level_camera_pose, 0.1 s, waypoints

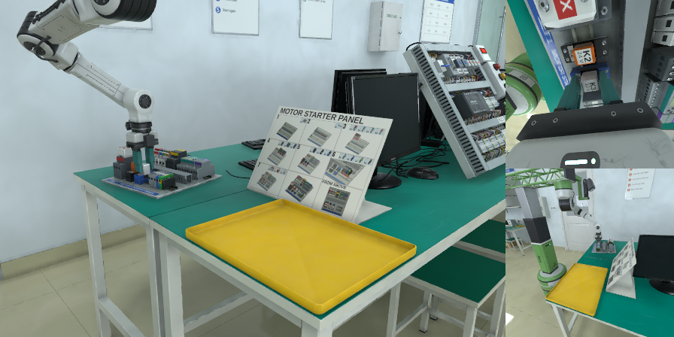R -368 353 1315, 0 100 0, 60 0 80, 37. Base. Camera 418, 0 26 96, 100 0 0
R408588579500600500560500580037 B500500500

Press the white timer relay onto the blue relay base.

R408581579500600500561500579037
